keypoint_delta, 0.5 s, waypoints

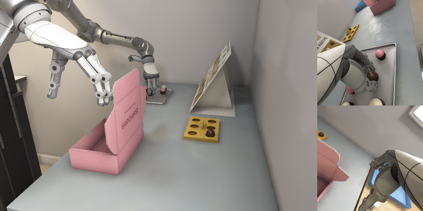R -166 163 471, 0 100 0, 97 0 -26, 104, tips 9 -10 133, 25 112 135, 7 113 135, -11 113 131. L -51 406 1195, 1 100 -3, -34 3 94, 25, tips 15 -29 134, 26 -69 136, 7 -69 135, -11 -44 71. Base. Camera 431, -1 38 93, 100 2 0

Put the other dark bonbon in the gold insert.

R500500500 L510440480506499484494501516t501486497i499507498m500504498r500500494 B500500500
